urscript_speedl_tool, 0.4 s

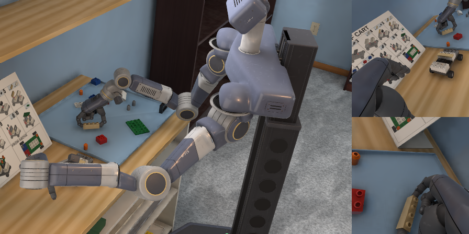R -217 1078 1585, -1 100 0, -97 -1 -24, 39, tips 16 10 117, 15 84 118, 7 44 67, -9 40 59, -21 40 54. L -268 928 1068, 13 94 33, 45 24 -86, 96, tips 15 12 123, 21 -106 124, 4 -106 125, -13 -107 122, -28 -104 102. Base. Camera 1098, 6 53 84, 99 -11 0

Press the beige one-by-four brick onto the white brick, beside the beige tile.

speedl(in_tool([0.006, 0.001, -0.032, 0.00, 0.00, 0.01]), a=5) # right
rq_move(193) # right
set_thumb([0.003, 0.021, -0.003]) # right
set_index([0.004, -0.020, -0.004]) # right
set_middle([0.000, 0.000, -0.007]) # right
set_ring([-0.001, 0.002, -0.004]) # right
set_little([-0.001, 0.002, -0.004]) # right
speedl(in_tool([0.000, 0.000, 0.000, 0.00, 0.00, 0.00]), a=5) # left
rq_move(0) # left
set_thumb([0.000, 0.000, 0.000]) # left
set_index([0.000, 0.000, 0.000]) # left
set_middle([0.000, 0.000, 0.000]) # left
set_ring([0.000, 0.000, 0.000]) # left
set_little([0.000, 0.000, 0.000]) # left
set_base([0.000, 0.000, 0.000])
